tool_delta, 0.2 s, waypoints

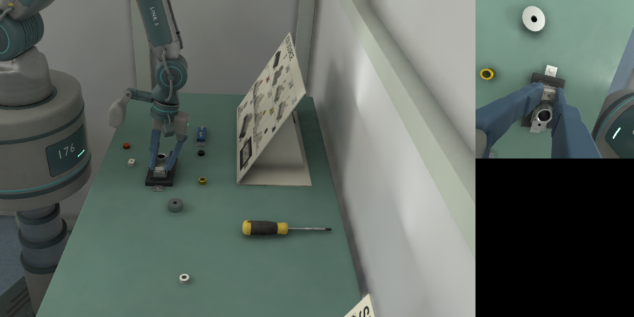R -187 730 1128, -19 98 -9, -98 -19 4, 20. Camera 1601, 1 53 85, 100 -3 0

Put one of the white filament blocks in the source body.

R498502501499499500491
